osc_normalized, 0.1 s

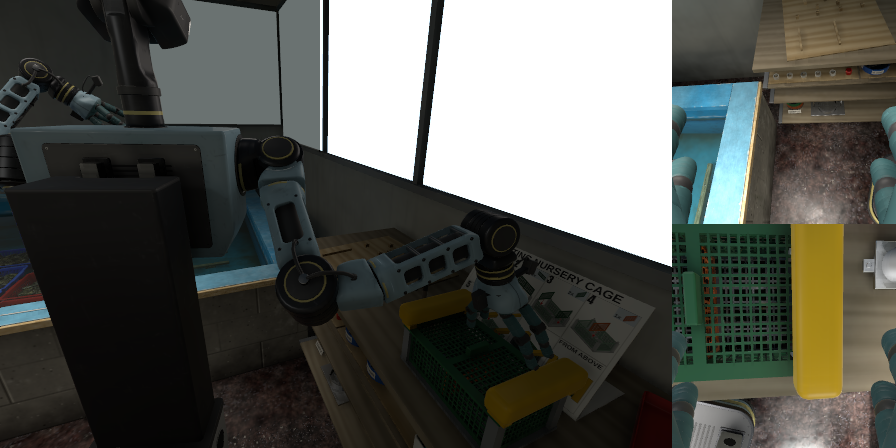R -123 -658 256, -1 -33 -94, -95 -28 11, 112, tips 18 -66 131, 19 66 131, -19 66 131, -19 -66 131. L 491 275 589, 37 -71 -60, -93 -33 -17, 112, tips 19 66 131, 19 -66 131, -19 -66 131, -19 66 131. Base. Camera -558 -292 641, 94 -9 -34, -9 -100 2

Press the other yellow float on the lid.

[0.023, 0.054, 0.011, -0.006, 0.017, -0.003, -1.00, 0.000, 0.000, 0.000, 0.000, 0.000, 0.000, 0.000, 0.000, 0.000, 0.000, 0.000, 0.000, 0.001, 0.002, -0.001, 0.000, 0.000, 0.000, -1.00, 0.000, 0.000, 0.000, 0.000, 0.000, 0.000, 0.000, 0.000, 0.000, 0.000, 0.000, 0.000, 0.000, 0.000, 0.000]
